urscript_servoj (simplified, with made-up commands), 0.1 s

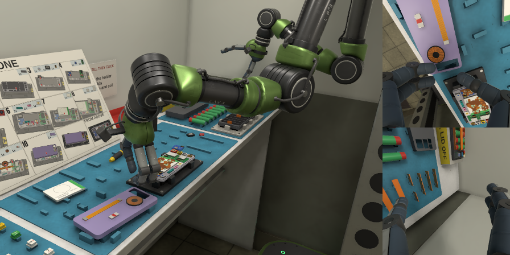R joints 0 -8 130 0 -112 0, 502 -219 178, 76 0 -64, 64 0 76, 126, tips 0 -75 146, 12 74 147, -12 74 147. L joints 65 13 91 41 -101 97, 341 609 64, 0 1 -100, 89 -45 -1, 31, tips 0 25 129, 12 -24 131, -12 -24 131. Torso joints 685. Base. Camera -71 1110 425, 47 -81 -35, -86 -52 6
right: servoj([-0.0036, -0.1420, 2.2671, -0.0022, -1.9514, 0.0058])
right: rq_move(0)
right: set_thumb([0.000, -0.075, 0.146])
right: set_index([0.012, 0.074, 0.147])
right: set_middle([-0.012, 0.074, 0.147])
left: servoj([1.1285, 0.2216, 1.5831, 0.7075, -1.7592, 1.7005])
left: rq_move(192)
left: set_thumb([0.000, 0.025, 0.129])
left: set_index([0.012, -0.024, 0.131])
left: set_middle([-0.012, -0.024, 0.131])
set_torso([0.685])
set_base([0.000, 0.000, 0.0000])

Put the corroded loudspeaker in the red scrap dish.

right: set_thumb([0.000, -0.076, 0.146])
left: servoj([0.9780, 0.0649, 1.7943, 0.6063, -1.5032, 2.1278])
left: set_index([0.012, -0.023, 0.131])
set_base([0.000, 0.000, 0.0002])
